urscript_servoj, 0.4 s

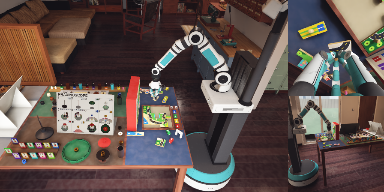R joints 18 36 109 -1 35 -13, 539 -160 855, 0 -1 -100, 100 -8 0, 7, tips 0 -11 147, 11 -4 147, 7 10 147, -7 9 147, -11 -3 146. Torso joints 689. Base. Camera 680 1213 1880, -3 -80 -60, -100 2 2
servoj([0.3201, 0.6332, 1.9018, -0.0111, 0.6027, -0.2276])
rq_move(244)
set_thumb([0.000, -0.011, 0.147])
set_index([0.011, -0.004, 0.147])
set_middle([0.007, 0.010, 0.147])
set_ring([-0.007, 0.009, 0.147])
set_little([-0.011, -0.003, 0.146])
set_torso([0.689])
set_base([0.000, 0.000, 0.0000])

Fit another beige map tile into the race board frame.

servoj([0.2589, 0.5556, 2.0190, -0.0012, 0.5694, 0.4992])
rq_move(255)
set_thumb([0.000, 0.003, 0.139])
set_index([-0.007, 0.002, 0.135])
set_middle([-0.004, -0.006, 0.135])
set_ring([0.005, -0.008, 0.135])
set_little([0.006, 0.003, 0.135])
set_base([0.000, 0.000, 0.0002])
